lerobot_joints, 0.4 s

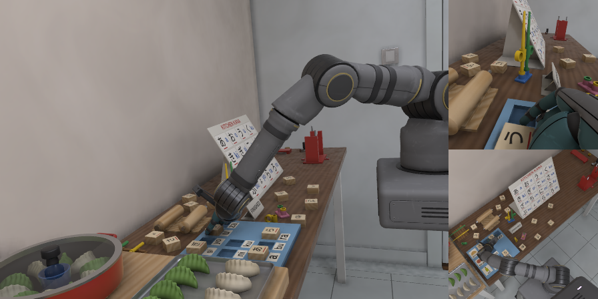R joints -42 70 -20 77 132 -49 6, 582 83 34, 65 -13 -75, -19 -98 0, 29, tips 13 10 105, 13 68 105, 5 36 59. Torso joints 591. Base. Camera 181 910 404, 38 -91 -18, -92 -37 -10
{"j1.pos": -41.6, "j2.pos": 70.2, "j3.pos": -20.2, "j4.pos": 76.8, "j5.pos": 132.0, "j6.pos": -49.4, "j7.pos": 6.3, "grip.pos": 37, "thumb_x.pos": 12.8, "thumb_y.pos": 10.1, "thumb_z.pos": 104.5, "index_x.pos": 12.6, "index_y.pos": 68.2, "index_z.pos": 105.4, "middle_x.pos": 5.4, "middle_y.pos": 36.1, "middle_z.pos": 59.2, "t1.pos": 591.2, "forward.pos": 0.0, "left.pos": 0.0, "turn_left.pos": 0.0}

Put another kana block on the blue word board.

{"j1.pos": -39.8, "j2.pos": 63.3, "j3.pos": -19.7, "j4.pos": 78.4, "j5.pos": 135.0, "j6.pos": -51.4, "j7.pos": -3.2, "grip.pos": 47, "thumb_x.pos": 12.8, "thumb_y.pos": 4.1, "thumb_z.pos": 104.5, "index_x.pos": 12.6, "index_y.pos": 74.7, "index_z.pos": 105.4, "middle_x.pos": 5.4, "middle_y.pos": 36.5, "middle_z.pos": 61.9, "t1.pos": 590.5, "forward.pos": 0.0, "left.pos": 0.0, "turn_left.pos": 0.0}
